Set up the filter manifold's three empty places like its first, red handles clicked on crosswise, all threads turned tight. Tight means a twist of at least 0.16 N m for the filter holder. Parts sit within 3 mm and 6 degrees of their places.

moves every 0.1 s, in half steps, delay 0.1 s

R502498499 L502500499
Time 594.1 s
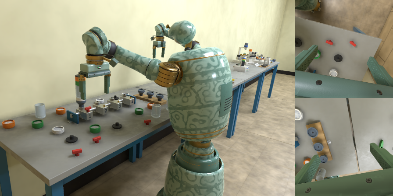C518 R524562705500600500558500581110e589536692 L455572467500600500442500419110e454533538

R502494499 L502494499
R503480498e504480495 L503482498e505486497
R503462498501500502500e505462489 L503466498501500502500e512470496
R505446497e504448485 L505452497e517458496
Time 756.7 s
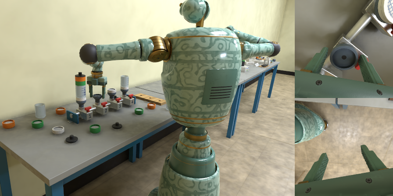C518 R637561651500600500533500594073e695527614 L430612584500600500600500502068e437537515

L500500500498386501500
L500498500498386501500
L502498499498386501500
L502498499501386502500
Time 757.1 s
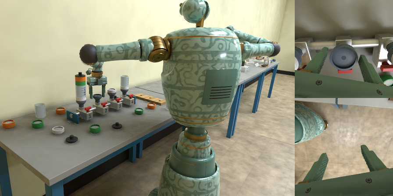C518 R637561651500600500533500594073e695527614 L430611584500600500567500575068e437538515

L502500499501394502500
L499500498500432500500
hold
hold
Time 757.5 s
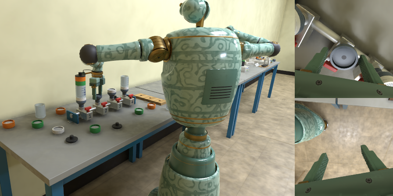C518 R637561651500600500533500594073e695527614 L430612584500600500522500598068e437538514

hold
L502498499500500500482
hold
hold
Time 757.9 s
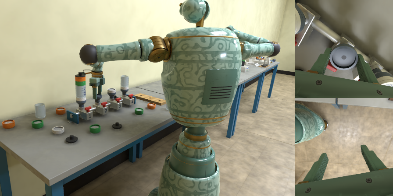C518 R637561651500600500533500594073e695527614 L430612584500600500522500598055e437538514

hold
L500500500500524500495
L500500500500568500500
L500500500500602500500
L500500500500612500500
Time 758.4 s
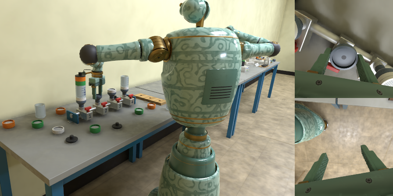C518 R637561651500600500533500594073e695527614 L430612584500600500560500580055e437538515

L500500500500614500500
L500500500502614499500
L500500500502614499500
L500500500500614500500
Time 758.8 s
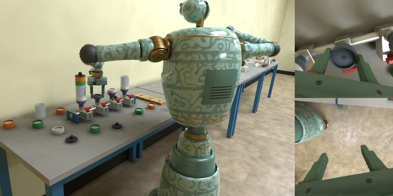C518 R637561651500600500533500594073e695527614 L430612584500600500598500521055e437538515

L500500500502614499500
L500500500502614499500
L500500500499614498500
L500500500499614498500
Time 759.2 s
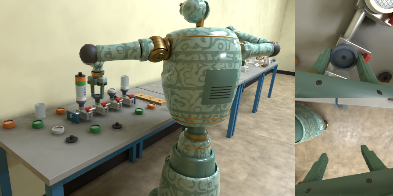C518 R637561651500600500533500594073e695527614 L430612584500600500576500435055e437537515

L500500500499614498500
L500500500499614498500
L500500500499614498500
L500500500500614500500
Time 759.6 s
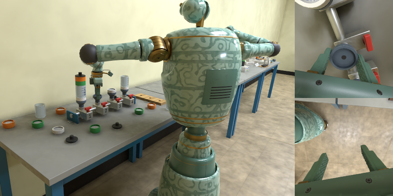C518 R637561651500600500533500594073e695527614 L430612584500600500514500401055e437537515

L500500500500614500500
L500500500500614500500
L500500500500590500500
L500500500500546500500
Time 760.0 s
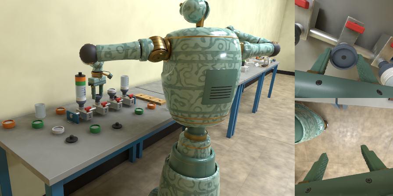C518 R637561651500600500533500594073e695527614 L430612584500600500434500425055e437537515

hold
hold
L500500500500500500513
hold
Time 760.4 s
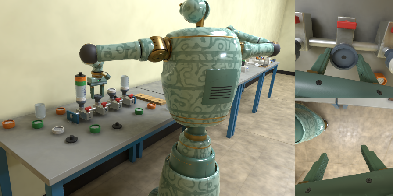C518 R637561651500600500533500594073e695527614 L430612584500600500429500429057e437537515

hold
hold
L502498499500492500500
L502498499500454500500
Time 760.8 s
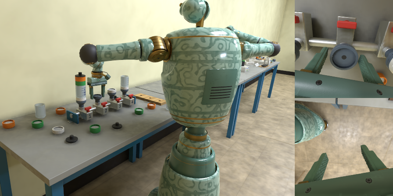C518 R637561651500600500533500594073e695527614 L430612584500600500431500428068e437537515

L499498498500412500500
L499498498500392500500
L500498500500388500500
L502500499500388500500
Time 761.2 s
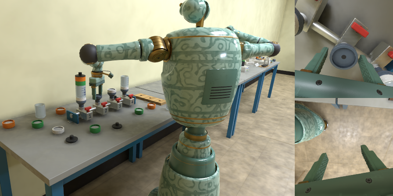C518 R637561651500600500533500594073e695527614 L430612584500600500504500400068e437537514

L500500500500386500500
L500500500500386500500
L500500500500386500500
L502498499500388500500
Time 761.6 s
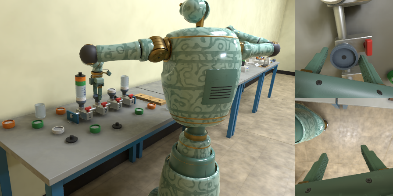C518 R637561651500600500533500594073e695527614 L430612584500600500569500427068e437538514

L502498499498388501500
L500500500498388501500
L500500500500386500500
L499500498500386500500
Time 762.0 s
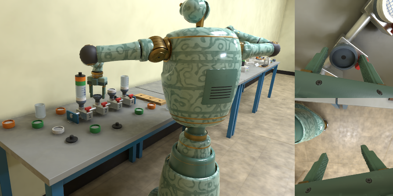C518 R637561651500600500533500594073e695527614 L430612584500600500600500500068e437538514

L499498498500388500500
L500500500500388500500
L500500500498388501500
L502500499498386501500
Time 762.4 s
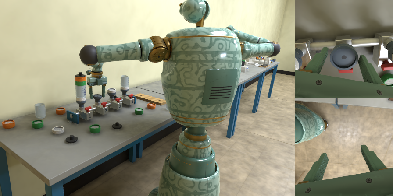C518 R637561651500600500533500594073e695527614 L430612584500600500569500573068e438539514

L500498500500386503500
L502498499500386500500
L502500499500394500500
L500500500500432500500
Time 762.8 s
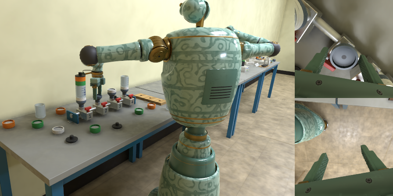C518 R637561651500600500533500594073e695527614 L430612584500600500489500599068e438539514

hold
L500498500500496500500
hold
L500498500500500500482
hold
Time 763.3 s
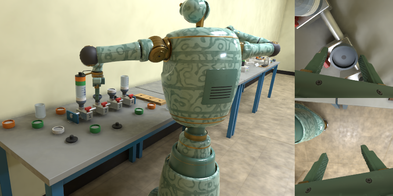C518 R637561651500600500533500594073e695527614 L430612584500600500484500599068e438539514

hold
hold
L502500499
hold
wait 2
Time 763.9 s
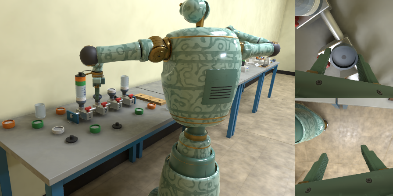C518 R637561651500600500533500594073e695527614 L430612584500600500484500599055e438539514

L500500500500508500500
L500500500500546500500
L499500498500588500500
L499500498500610500500
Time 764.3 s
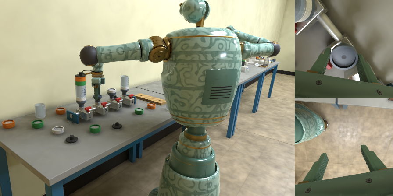C518 R637561651500600500533500594073e695527614 L430612584500600500515500599055e438539514

L500500500500616500500
L500500500502616499500
L500500500502614499500
L500500500502614499500
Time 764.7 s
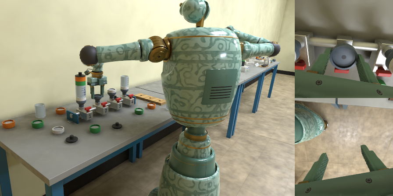C518 R637561651500600500533500594073e695527614 L430612584500600500588500547055e438539514

L500500500502614499500
L500500500502616499500
L500500500500616497500
L502500499500614497500
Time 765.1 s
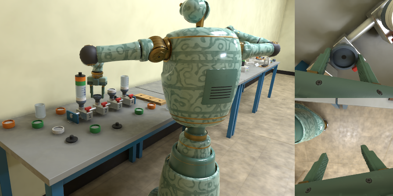C518 R637561651500600500533500594073e695527614 L430612584499600500594501466055e437538514

L502500499500614497500
L502500499499616498500
L502500499499616498500
L502500499499614498500
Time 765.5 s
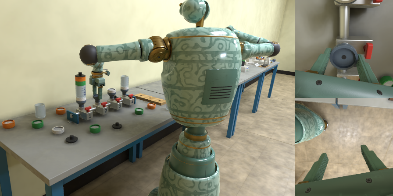C518 R637561651500600500533500594073e695527614 L430612584499600500539501408055e437538514

L502500499499610498500
L502500499499596498500
L502500499499578498500
L502500499499558498500
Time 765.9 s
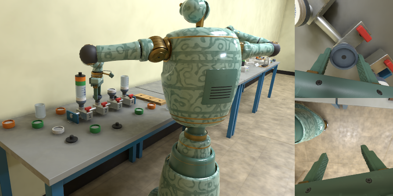C518 R637561651500600500533500594073e695527614 L430612584500600501476501403055e437538514

L502500499499544498500
L502500499499526498500
hold
hold
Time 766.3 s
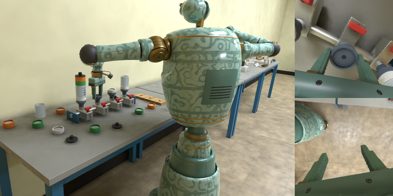C518 R637561651500600500533500594073e695527614 L430612584500600500462501408055e437538514

L500500500498500501515
hold
hold
L499498498500502500500
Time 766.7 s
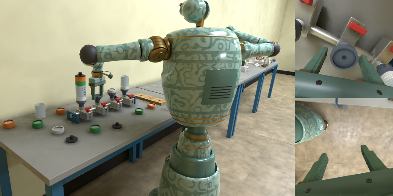C518 R637561651500600500533500594073e695527614 L430612584500600500462500408070e437538515

hold
hold
L502500499
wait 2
L502462496500496500500
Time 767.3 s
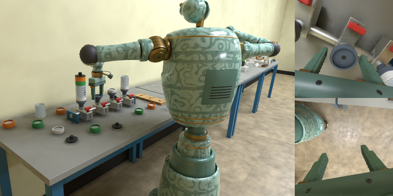C518 R637561651500600500533500594073e695527614 L430612584500600500461500408070e437538514

L505424487500492500500
L517404461500482500500
L527406435500474500503e522424434
L533418414500468500500
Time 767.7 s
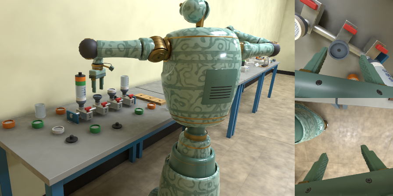C518 R637561652500600500533500594073e695527614 L433595576499600500472500404070e440526506

L531436401500466500500
L524474388499466498500
L516510379499466498500e573438415
L499534376499466498500e572458425
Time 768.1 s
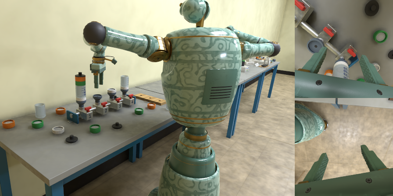C518 R637561651500600500533500594073e695527614 L438589551499600500499500400073e453510487

L483544381499466498500e564472441
L462552390499466498500e545488459
L445554400500466500500
L428558411498466501500
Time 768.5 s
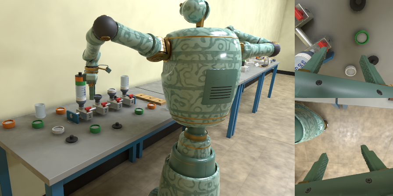C518 R637561651500600500533500594073e695527614 L431599531501600501521501402073e463507478

L415562423498468501500
L407564436498468501500e470544513
L402564447498468501500
L401566459498468501500
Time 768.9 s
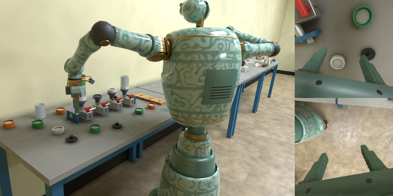C518 R637561651500600500533500594073e695527614 L410614516501600500546500411073e458515480

L404566467500468503500
L425560479500474503500
L452550490500480503500
L476530497
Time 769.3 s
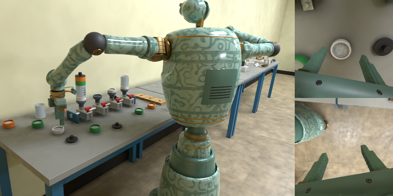C518 R637561651500600500533500594073e695527614 L397625511500600500560500420073e448524489

hold
L500500503500500500500
hold
hold
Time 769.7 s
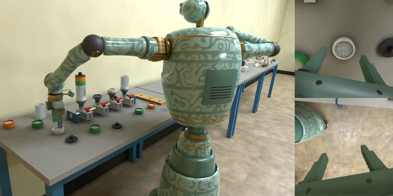C518 R637561651500600500533500594073e695527614 L396627511500600500561500421073e448525491

L501516502
L502532503
L501538502
L501534502
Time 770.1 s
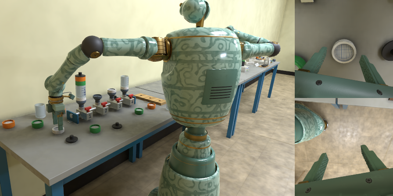C518 R637561651500600500533500594073e695527614 L396633512500600500561500421073e446528493

L500522500
L500512500
hold
hold
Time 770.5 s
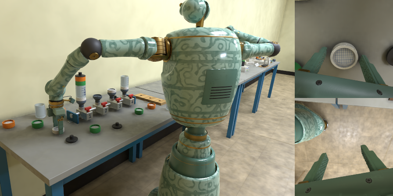C518 R637561651500600500533500594073e695527614 L397635512500600500561500421073e445529495

hold
L502500499500500500478
hold
hold
hold
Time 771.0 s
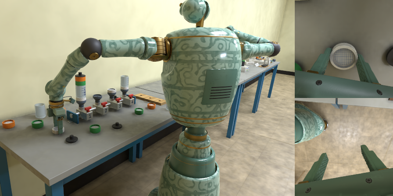C518 R637561651500600500533500594073e695527614 L397635512500600500561500421055e445529495

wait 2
L512468504
L530434508e534466447
L560418516
L583420528
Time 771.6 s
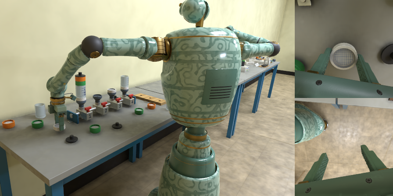C518 R636561651500600500533500594073e695527614 L401627513500600500561500421055e451523486

L594422537
L594424544
L590426552e541456471
L586428560e532468480
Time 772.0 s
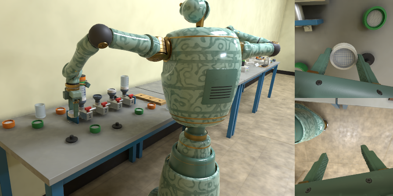C518 R637561651500600500533500594073e695527614 L419611521499600500561500421055e460511479

L578430573
L570432583
L554434594
L540438603
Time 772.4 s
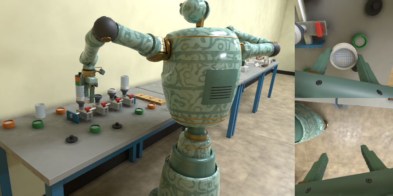C518 R637561651500600500533500594073e695527614 L434596536499600500561500421055e461507480

L522448612e442532550
L505460619e429552566
L489490620502498499500
L478522615
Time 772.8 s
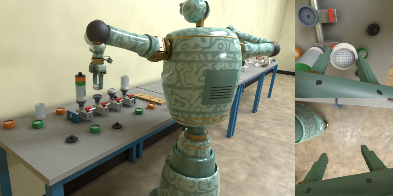C518 R637561651500600500533500594073e695527614 L437586562500600499561500421055e447516493

L470550604
L466566592
L474566564
L483556539
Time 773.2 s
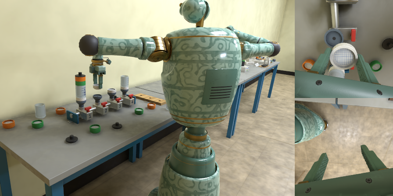C518 R637561652500600500533500594073e695527614 L431598581500600499562499421055e438531511

L493534517
hold
hold
hold
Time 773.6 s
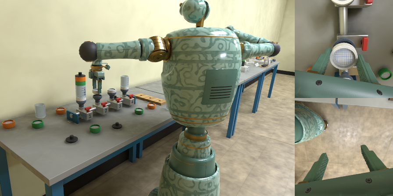C518 R637561651500600500533500594073e695527614 L430602584500600500562500421055e437534513

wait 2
L500504500
L503508500
L503510500
L503510500
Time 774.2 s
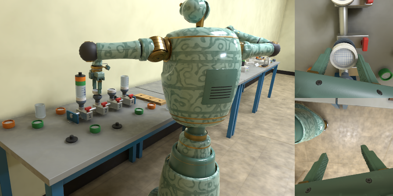C518 R637561651500600500533500594073e695527614 L430604584500600500562500421055e437535513

L501512502
L500512500
L500510500
L502508499
